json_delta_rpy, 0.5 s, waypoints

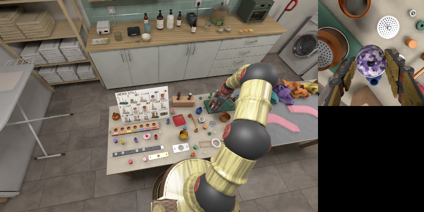R 612 -293 963, -1 1 -100, -86 51 1, 53. Base. Camera 50 185 1895, 53 -2 -85, -3 -100 0

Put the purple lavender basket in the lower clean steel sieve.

{"arm": {"position": {"x": 85.8, "y": -71.6, "z": 6.8}, "rotation": {"roll": -0.4, "pitch": -0.2, "yaw": 2.1}, "grip": 0.32}, "base": {"forward": 0.2, "left": 0.0, "turn_left": 0.0}}
